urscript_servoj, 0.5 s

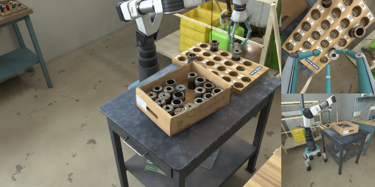R joints 120 6 -99 89 111 -83 -22, 589 133 930, 1 3 -100, -23 97 2, 62, tips 0 -37 199, 32 19 199, -32 19 199. Torso joints 225. Base. Camera 1326 -1201 1771, -60 50 -62, 68 73 -8
servoj([2.1020, 0.1010, -1.7225, 1.5557, 1.9344, -1.4447, -0.3895])
rq_move(165)
set_thumb([0.000, -0.037, 0.199])
set_index([0.032, 0.019, 0.199])
set_middle([-0.032, 0.019, 0.199])
set_torso([0.225])
set_base([0.000, 0.000, 0.0000])

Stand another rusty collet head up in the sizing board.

servoj([2.1406, 0.3810, -1.7662, 1.7156, 1.9348, -1.4685, -0.4917])
rq_move(163)
set_thumb([0.000, -0.038, 0.200])
set_middle([-0.032, 0.019, 0.200])
set_base([0.000, 0.000, 0.0002])
